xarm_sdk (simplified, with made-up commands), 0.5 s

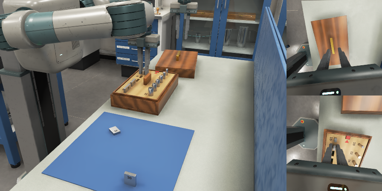R 429 110 67, 0 0 -100, 100 -2 0, 16. L 531 403 163, 0 0 -100, 99 11 0, 32. Base. Camera 788 -891 484, -30 84 -45, 94 34 0
right.set_servo_cartesian([429.1, 109.7, 66.6, 179.9, 0.0, 88.9])
right.set_gripper_position(106)
left.set_servo_cartesian([531.2, 403.4, 163.3, -179.9, 0.1, 96.3])
left.set_gripper_position(211)
base.move(0.0, 0.0, 0.0)

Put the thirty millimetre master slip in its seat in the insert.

right.set_servo_cartesian([432.6, 97.1, 110.9, 179.9, 0.1, 86.0])
left.set_servo_cartesian([531.0, 403.3, 163.6, -179.9, 0.1, 96.3])
